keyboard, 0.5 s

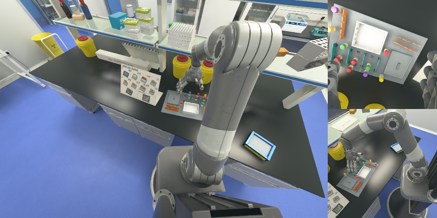R 196 603 589, 0 100 0, -100 0 -4, 152, tips 0 -92 176, 30 90 178, 0 90 178, -30 90 178. Base. Camera 892, 0 83 56, 100 0 0

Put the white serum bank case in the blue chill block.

> a2 B 2 0 -4.9
